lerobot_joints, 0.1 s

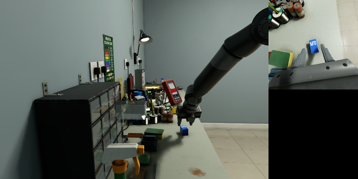R joints -17 48 -20 90 -29 17 67, 796 -39 66, 50 -34 -80, -56 -83 0, 52. Camera 148 742 420, 80 -57 -17, -59 -81 -4
{"j1.pos": -17.1, "j2.pos": 47.6, "j3.pos": -20.4, "j4.pos": 90.0, "j5.pos": -28.9, "j6.pos": 17.5, "j7.pos": 66.6, "grip.pos": 47}

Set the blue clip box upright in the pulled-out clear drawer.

{"j1.pos": -16.4, "j2.pos": 50.6, "j3.pos": -20.5, "j4.pos": 88.3, "j5.pos": -28.5, "j6.pos": 16.0, "j7.pos": 66.9, "grip.pos": 44}
